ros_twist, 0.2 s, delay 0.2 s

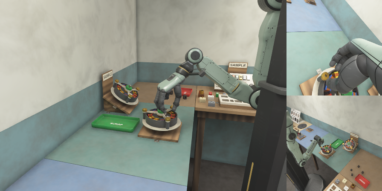R 146 389 160, 0 0 -100, -18 98 0, 33, tips 19 30 148, 30 82 150, 8 82 150, -14 48 80. Base. Camera -690 608 512, 94 -11 -32, -12 -99 0

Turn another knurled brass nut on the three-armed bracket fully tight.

twist: {linear: {x: 0.001, y: 0.002, z: -0.008}, angular: {x: -0.02, y: -0.01, z: 0.02}}
gripper: {position: 0.033}
thumb: {thumb_x: 0.000, thumb_y: 0.000, thumb_z: 0.000}
index: {index_x: 0.000, index_y: 0.000, index_z: 0.000}
middle: {middle_x: 0.000, middle_y: 0.000, middle_z: 0.000}
ring: {ring_x: 0.000, ring_y: 0.000, ring_z: 0.000}
cmd_vel: {linear: {x: 0.000, y: 0.000}, angular: {z: 0.00}}
